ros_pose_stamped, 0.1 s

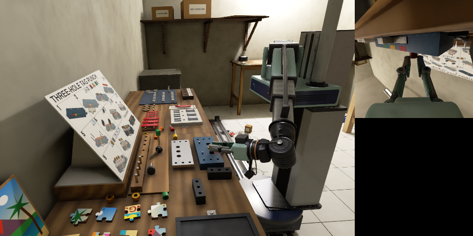R 490 429 60, 74 -63 -22, 65 76 0, 16. Base. Camera 648 1079 443, -3 -93 -37, -100 5 -3
pose: {position: {x: 0.4895, y: 0.4286, z: 0.0597}, orientation: {x: 0.271, y: 0.734, z: -0.214, w: 0.585}}
gripper: {position: 0.0159}
base: {forward: 0.0000, left: 0.0000, turn_left: 0.000}

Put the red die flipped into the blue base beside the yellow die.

pose: {position: {x: 0.4895, y: 0.4286, z: 0.0547}, orientation: {x: 0.269, y: 0.732, z: -0.217, w: 0.587}}
gripper: {position: 0.0100}
base: {forward: 0.0000, left: 0.0002, turn_left: 0.000}
